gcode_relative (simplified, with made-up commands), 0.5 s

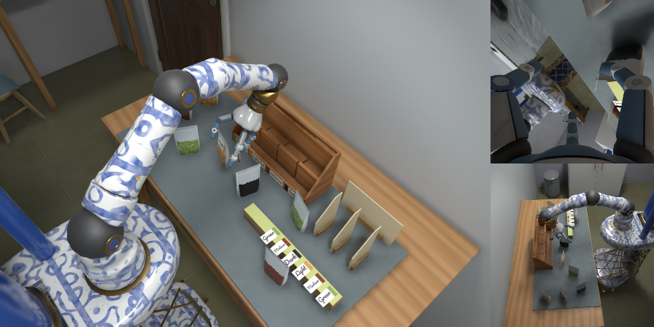R 502 91 212, -57 13 -81, 22 -93 -30, 116, tips 0 -59 146, 48 28 147, -71 42 146. Base. Camera 47 -488 1078, 41 46 -79, 74 -67 0

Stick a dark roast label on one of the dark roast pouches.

G91 G1 X0.8 Y1.9 Z-2.4 A-0.1 B1.2 C-1.9 S114.0
M100 (index) 2.9 1.7 -0.7
M100 (middle) 6.1 -4.0 0.2
